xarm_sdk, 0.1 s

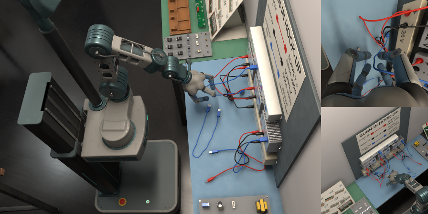R 467 164 132, 55 3 -83, 63 -67 39, 31, tips 0 -25 158, 25 0 157, 0 25 157, -27 0 158. Base. Camera 469 -579 1377, -15 48 -87, 99 3 -16
arm.set_servo_cartesian([467.5, 164.2, 132.1, 154.8, -23.0, 53.5])
arm.set_gripper_position(163)
arm.move_thumb(0.0, -25.1, 157.7)
arm.move_index(24.5, 0.0, 157.4)
arm.move_middle(0.0, 24.7, 157.5)
arm.move_ring(-26.6, 0.0, 157.7)
base.move(0.0, 0.0, 0.0)

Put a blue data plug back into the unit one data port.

arm.set_servo_cartesian([478.2, 163.5, 116.2, 154.1, -23.9, 53.8])
arm.set_gripper_position(114)
arm.move_thumb(0.0, -19.1, 157.7)
arm.move_index(19.5, 0.0, 157.4)
arm.move_middle(0.0, 19.7, 157.5)
arm.move_ring(-20.6, 0.0, 157.7)
base.move(0.2, 0.0, 0.0)
